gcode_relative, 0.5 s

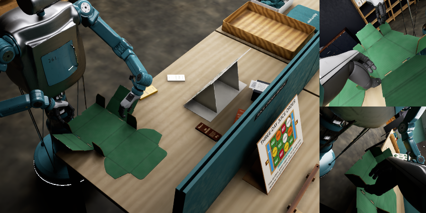R 271 -126 898, 30 0 -95, 1 100 0, 29, tips 15 24 124, 22 68 126, 4 69 125. L 456 128 873, -12 0 -99, 0 100 0, 29, tips 15 -25 124, 21 -69 125, 4 -69 125. Base. Camera 1401 -850 2300, -42 57 -71, 78 63 4

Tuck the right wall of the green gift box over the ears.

T1 G91 G1 X7.6 Y-0.9 Z-24.6 A0.0 B-6.1 C0.3 S12.9
T1 M100 (thumb) 0.2 4.9 0.0
T1 M100 (index) 0.0 -7.2 -0.1
T1 M100 (middle) 0.0 -7.1 0.0
T2 G91 G1 X24.7 Y-1.0 Z-5.7 A-0.1 B3.0 C0.5 S14.1
T2 M100 (thumb) 0.2 -4.9 0.0
T2 M100 (index) 0.0 6.2 0.0
T2 M100 (middle) 0.0 7.4 0.0
